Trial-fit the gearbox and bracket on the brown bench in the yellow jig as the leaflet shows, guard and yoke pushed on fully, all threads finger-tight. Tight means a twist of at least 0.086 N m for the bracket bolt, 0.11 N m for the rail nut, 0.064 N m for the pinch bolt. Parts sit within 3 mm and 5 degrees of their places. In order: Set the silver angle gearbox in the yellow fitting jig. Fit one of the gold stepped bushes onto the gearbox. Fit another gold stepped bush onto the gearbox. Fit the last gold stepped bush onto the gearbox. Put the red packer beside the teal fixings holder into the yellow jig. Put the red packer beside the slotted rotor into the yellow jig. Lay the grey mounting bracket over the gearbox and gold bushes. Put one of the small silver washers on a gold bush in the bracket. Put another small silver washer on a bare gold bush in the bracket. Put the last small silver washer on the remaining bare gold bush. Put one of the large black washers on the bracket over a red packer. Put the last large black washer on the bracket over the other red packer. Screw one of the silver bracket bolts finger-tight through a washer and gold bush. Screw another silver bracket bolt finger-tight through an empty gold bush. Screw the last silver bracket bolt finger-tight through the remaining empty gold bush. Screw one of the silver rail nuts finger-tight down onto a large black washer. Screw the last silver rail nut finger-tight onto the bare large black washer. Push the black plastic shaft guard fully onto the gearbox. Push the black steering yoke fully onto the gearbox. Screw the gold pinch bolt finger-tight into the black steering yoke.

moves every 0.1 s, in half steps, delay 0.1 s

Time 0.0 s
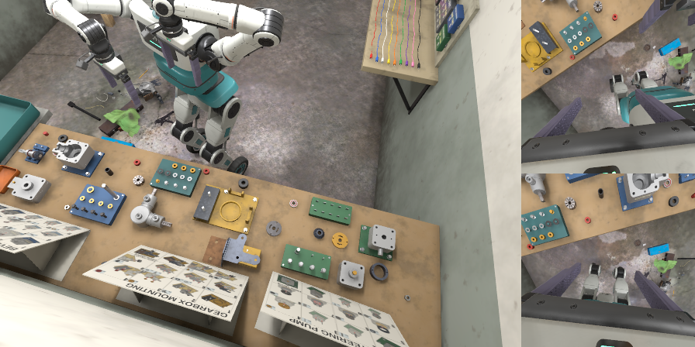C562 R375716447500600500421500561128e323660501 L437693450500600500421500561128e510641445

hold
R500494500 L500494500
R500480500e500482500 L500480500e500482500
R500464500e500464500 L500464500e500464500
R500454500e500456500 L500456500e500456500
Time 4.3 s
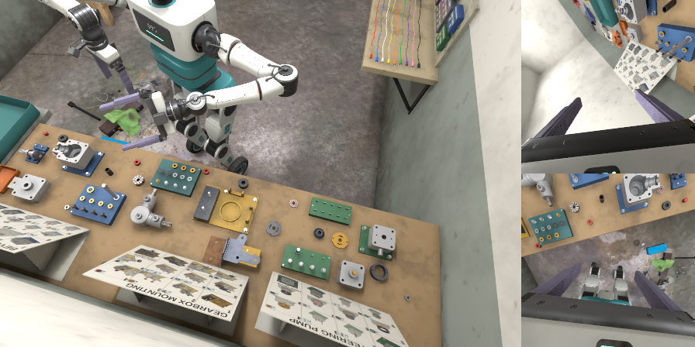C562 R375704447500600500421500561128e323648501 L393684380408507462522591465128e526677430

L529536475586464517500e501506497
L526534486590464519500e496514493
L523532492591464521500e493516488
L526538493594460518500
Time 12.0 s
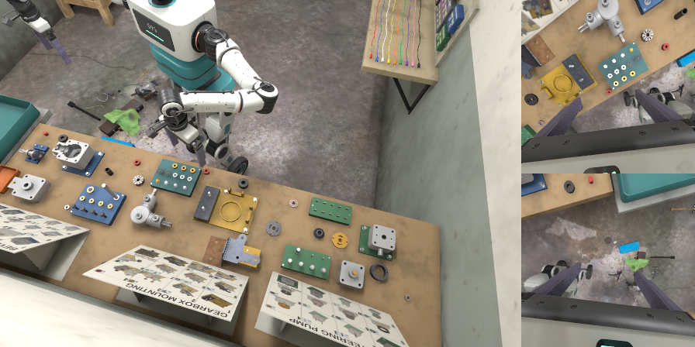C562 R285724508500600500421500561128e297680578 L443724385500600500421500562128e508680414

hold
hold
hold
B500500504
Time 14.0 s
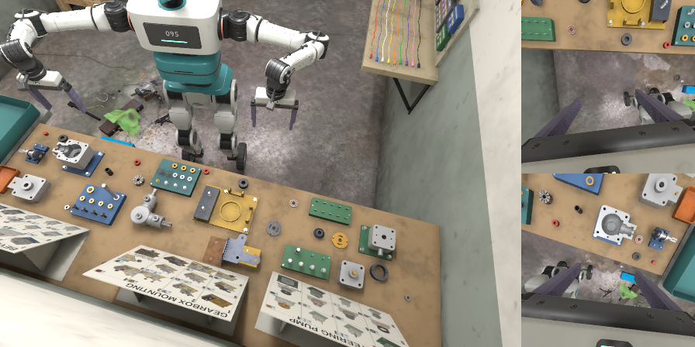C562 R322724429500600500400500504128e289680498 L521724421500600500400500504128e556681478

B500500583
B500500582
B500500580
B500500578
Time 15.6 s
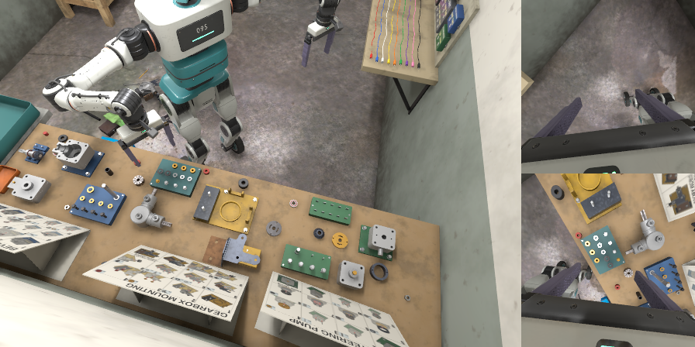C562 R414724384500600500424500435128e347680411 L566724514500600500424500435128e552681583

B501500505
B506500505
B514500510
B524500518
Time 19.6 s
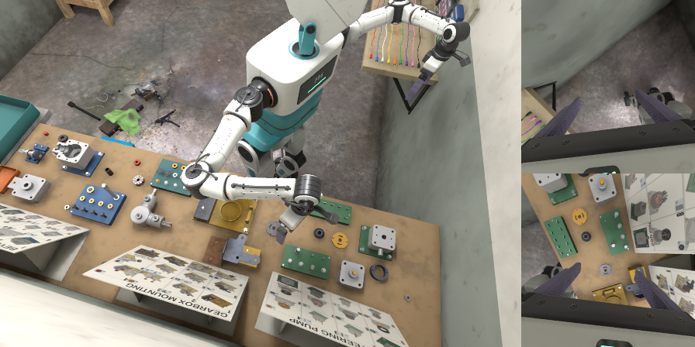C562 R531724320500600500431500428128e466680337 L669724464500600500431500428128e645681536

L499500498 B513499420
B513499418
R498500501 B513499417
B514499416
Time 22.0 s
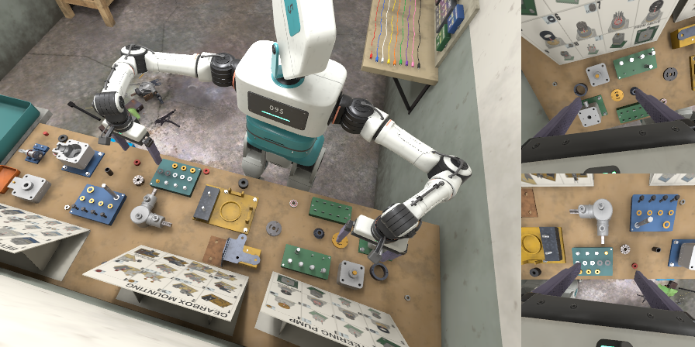C562 R401724384500600500409500540128e396680454 L584724302500600500409500541128e641681347

L503500501 B501500491
hold
hold
R500502488500494500474
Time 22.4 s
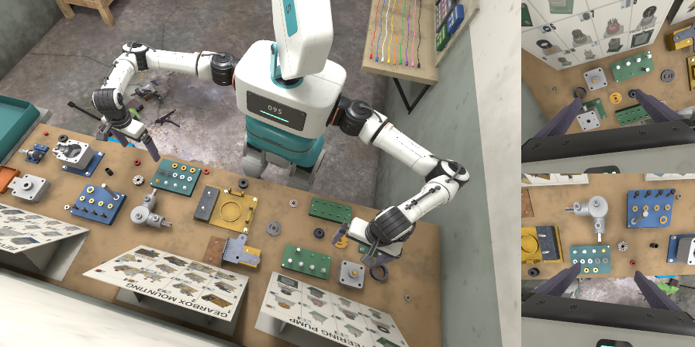C562 R400724386500600500410500543128e396680457 L581724301500600500410500543128e638681343

R498506475500484500500
R495510451500470500500
R494514430500458500500
R493518417500450500500
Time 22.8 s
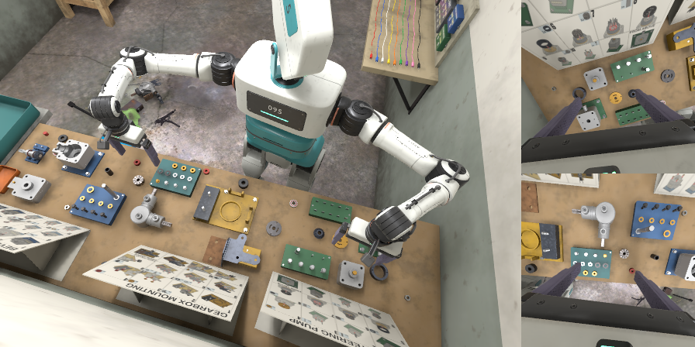C562 R400725378501600500404501527125e396680451 L581724301500600500410500543128e639681343

R492518408498446501500
R492518405498444501500
R492520405498444501500
R491520411498446501500e522496420
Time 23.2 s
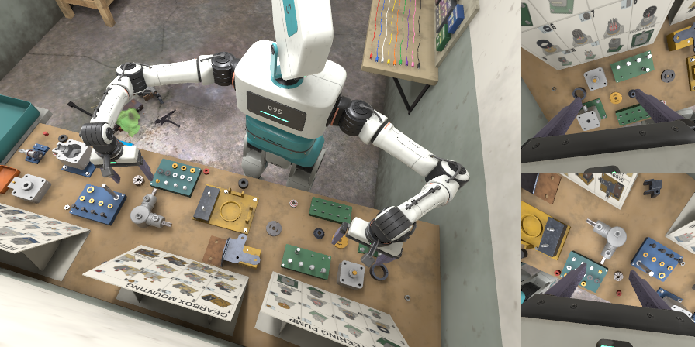C562 R398729358501600501401501486102e397681433 L581724301500600500410500543128e639681343

R492522420498450504500e523494428
R494538438497462502500
R495556458498476501500
R494562480498488501500
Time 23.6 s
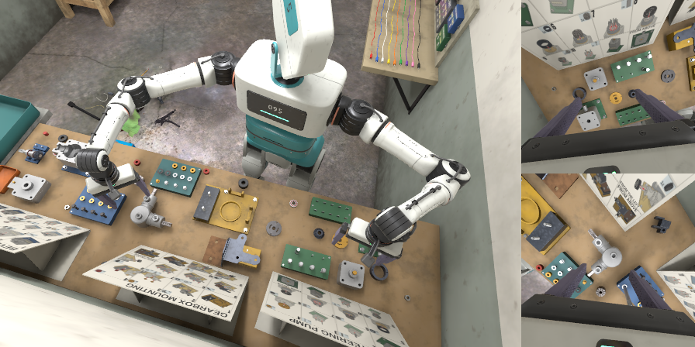C562 R397737343501600501411501455102e402681417 L582724301500600500410500543128e639680343

R498558494
R500548500
R500534500
R500520500
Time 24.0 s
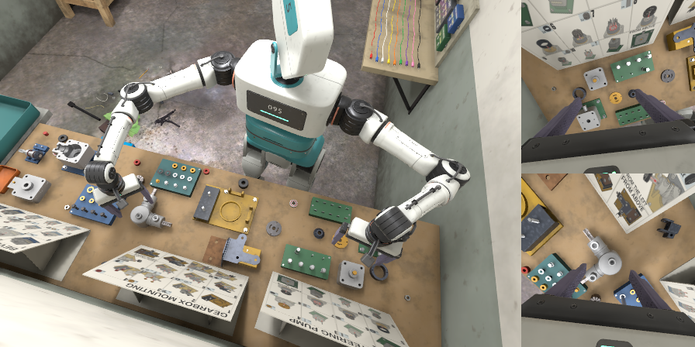C562 R396748341500600500412500452102e403687416 L581724301500600500410500543128e639680343

R499510498
hold
hold
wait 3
R500512500
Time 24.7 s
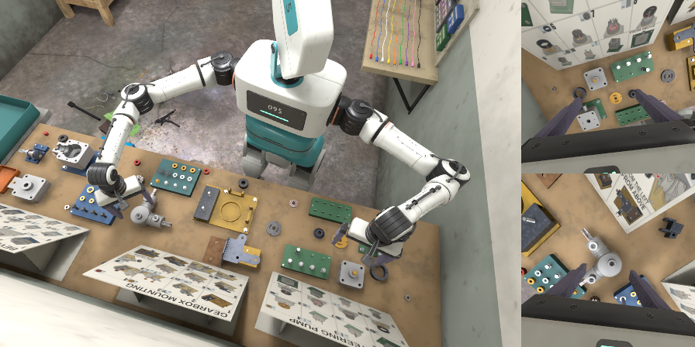C562 R396750341500600500412500452102e403688416 L581724301500600500410500543128e639680343

R502526499
R501540497500498500500
R500548496
R501546497
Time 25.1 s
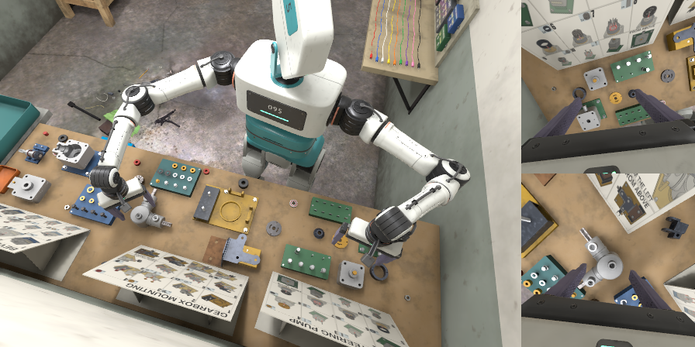C562 R396755341500600500413500451102e403690416 L581724301500600500410500543128e639680343

R500540500
R500538500e500508500
R500538500
R500532500
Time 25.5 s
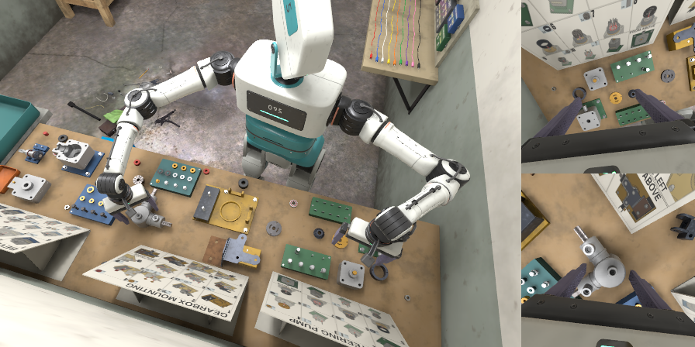C562 R396765341500600500413500451102e404694415 L581724301500600500410500543128e639680343

R500524500
R500514500
hold
hold
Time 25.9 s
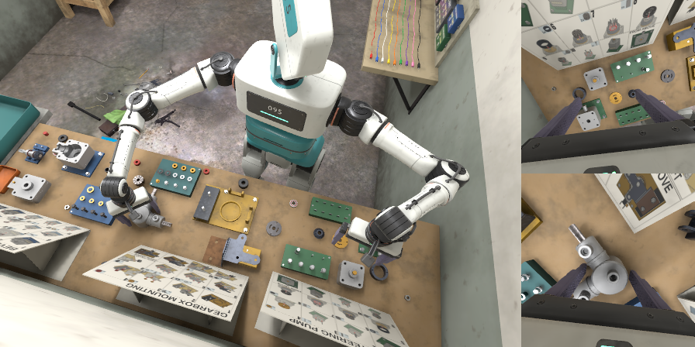C562 R396770341500600500413500451102e404696415 L581724301500600500410500543128e639681343

R500498500500500500460
R498500501500500500460
R498500501500500500460
R500500500
R500500500500500500460
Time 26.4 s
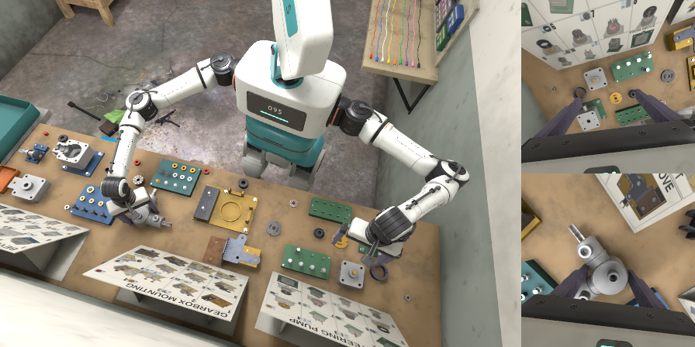C562 R396770341500600500413500451082e404696415 L581724301500600500410500543128e639681343

R498500501500500500490
R498500501501500502490
R498500501501500502490
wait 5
R498488501
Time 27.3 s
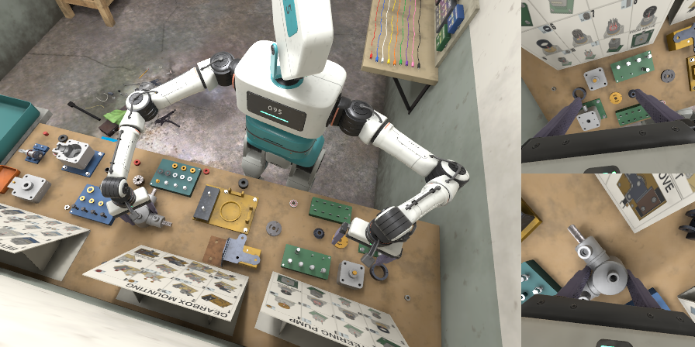C562 R396770341500600500413500451079e404696415 L581724301500600500410500543128e639681343

R498472501
R500438500
R506406494
R506388494
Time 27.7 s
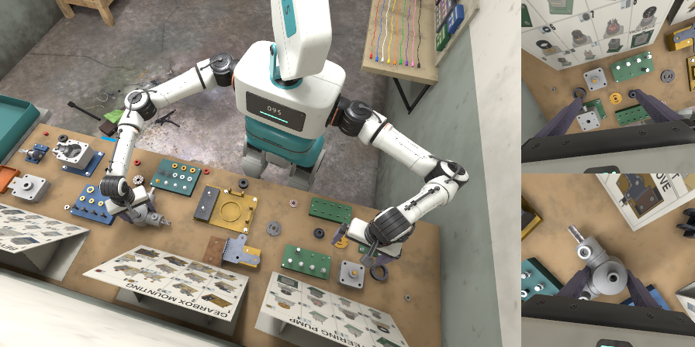C562 R396766341499600501413500451079e404694416 L581724301500600500410500543128e638681343

R503376498499500498500
R503374501e498446494
R508384502e502450496
R525406503e503462493 Le502498503
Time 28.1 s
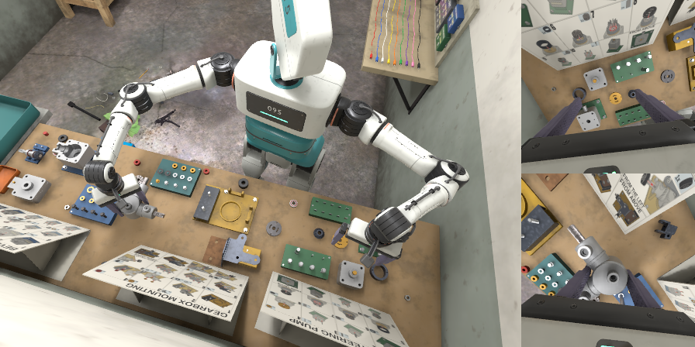C562 R396743341499600500413500451079e403685415 L581724301500600500410500543128e639681343

R547426503e502474496 Le499498503
R574454508e502482499
R595474511
R606488514
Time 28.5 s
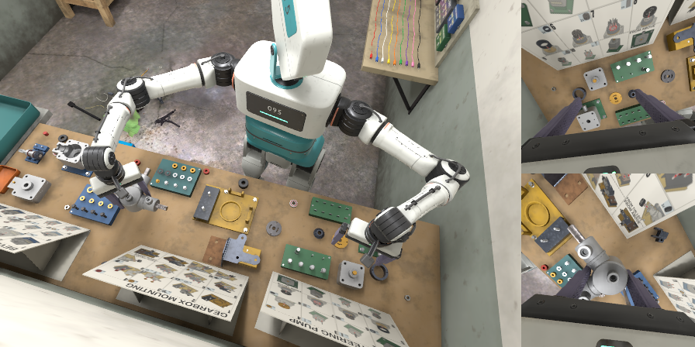C562 R405728341499600500413499451079e403679415 L581724301500600500410500543128e639680343

R607490513501498497500
R607492513e508500486
R608492514e509482485
R608492514e514478477
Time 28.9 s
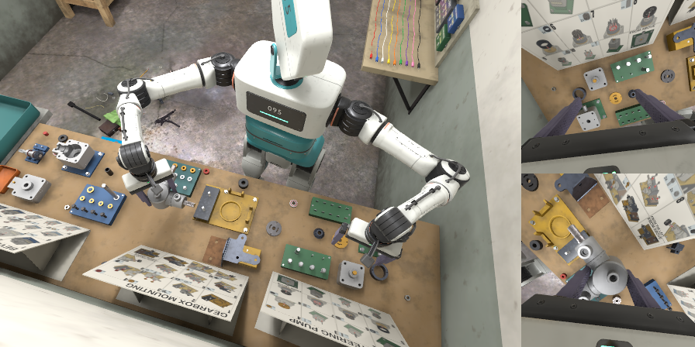C562 R428728344499600499413499451079e404679413 L581724301500600500410500543128e639680343

R607490513e521484466
R609492512502498496500e523496462
R606492511e531494455
R607492513e536492451
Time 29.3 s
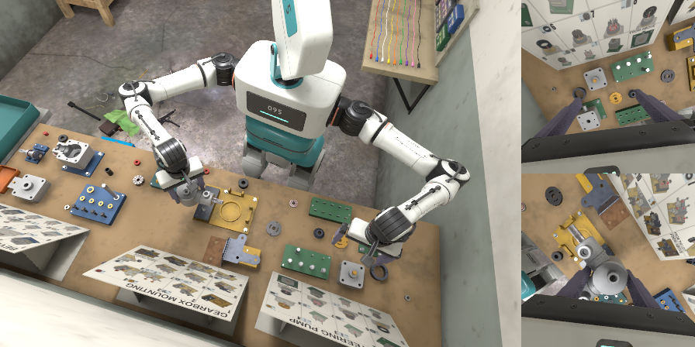C562 R451728347499600500413499450079e408677406 L581724301500600500410500543128e639680343

R605492512e537494453
R593506512e534498460
R575524510e527508468
R546538506e518520479
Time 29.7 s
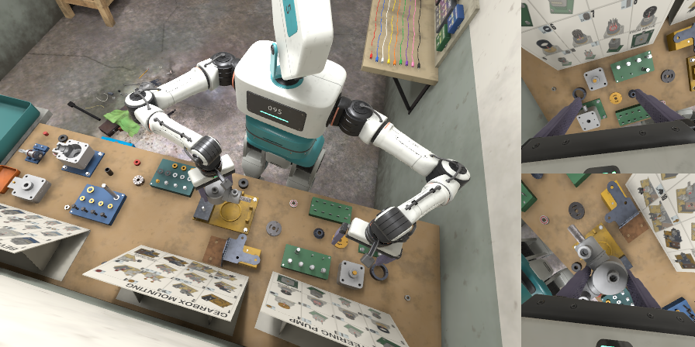C562 R473729349499600500413499450079e416676396 L581724301500600500410500543128e639680343

R521546503e506528491
R507552503e497530499 L498498501
R501552502e497528502 L501500502e499504498
R500550500e494528506
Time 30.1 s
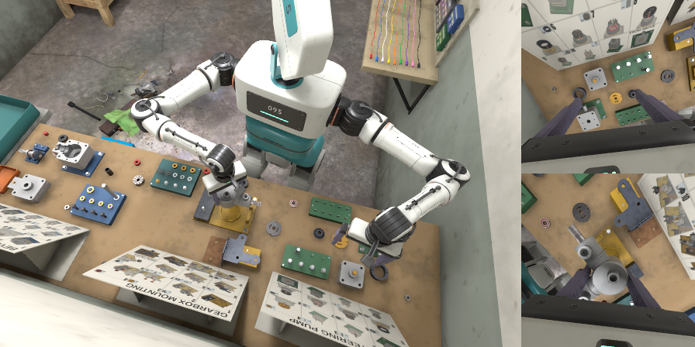C562 R479741350500600500413500450079e419682393 L581724301500600500410500543128e639679343

R500548500e496528505
R501536502e498520504
R501524502e500510500
R502508499e500502500
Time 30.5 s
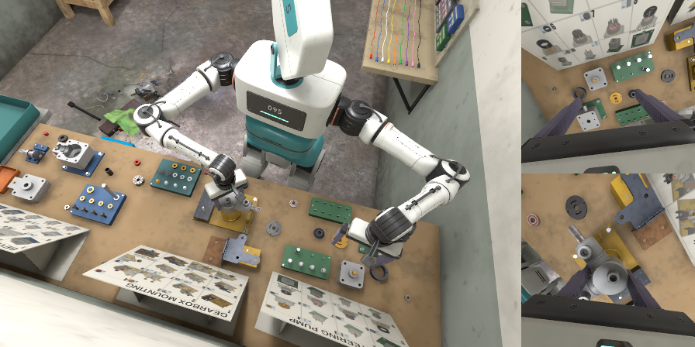C562 R479753350500600500413500450079e418688394 L581724301500600500410500543128e639680343

R503498501e500500500
R501492502e500496500
Re500498500
L500498500
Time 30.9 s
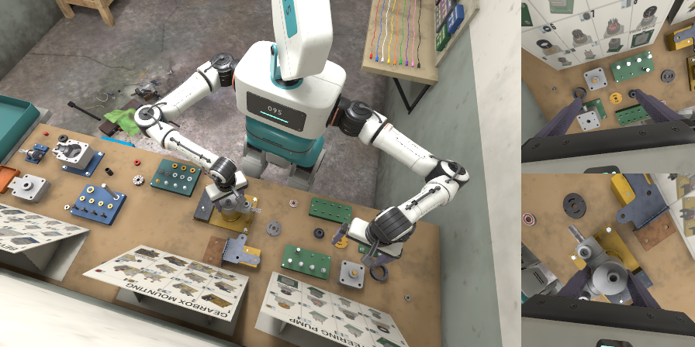C562 R480756350500600500413500450079e418689393 L581724301500600500410500543128e639681343

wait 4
R501490502
hold
R501490502501498497500
hold
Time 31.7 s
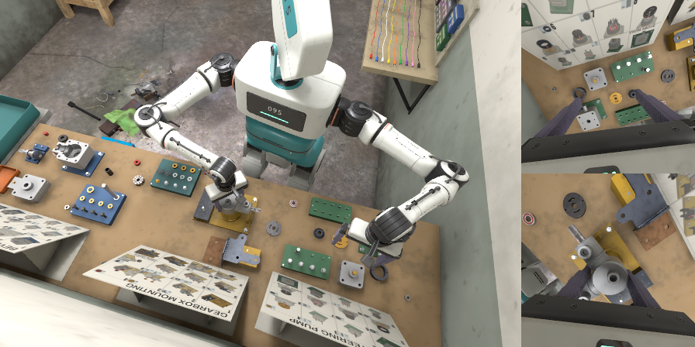C562 R479756350500600500413500450079e418689394 L581724301500600500410500543128e639681343

hold
R503500501
R503510498
R503520498501502497500
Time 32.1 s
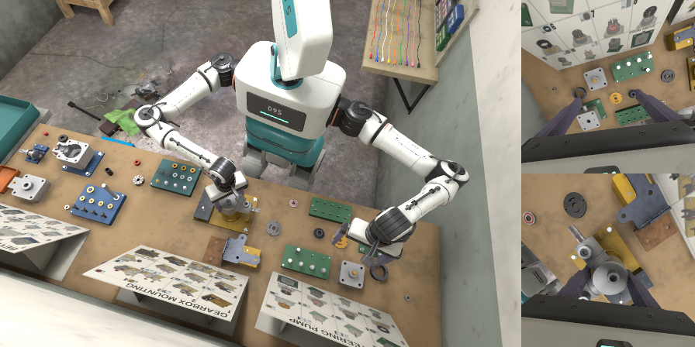C562 R480757350500600500414500449079e418689394 L581724301500600500410500543128e639681343

R504526495
R502524499
R503518501
R502512503
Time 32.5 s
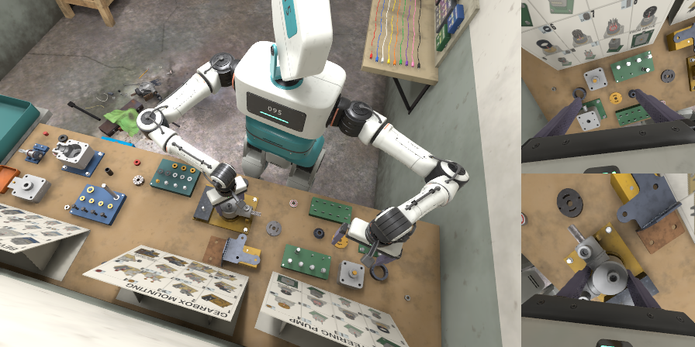C562 R480764349501600500413501450079e419693394 L581724301500600500410500543128e639681343

R501506502
R500504500
R502502499
R503498501
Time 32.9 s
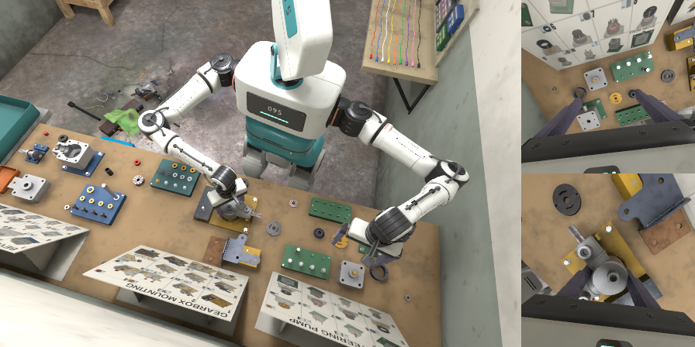C562 R480768349501600500413501450079e419695394 L581724301500600500410500543128e639681343

hold
hold
R501500502500500500517
hold
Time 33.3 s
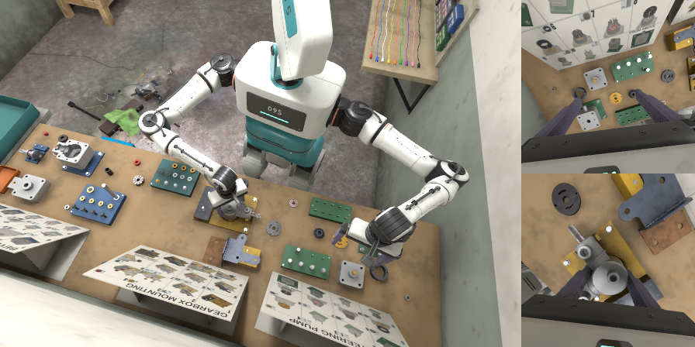C562 R480768349500600500413500450079e419696394 L581724301500600500410500543128e639681343

hold
hold
hold
hold
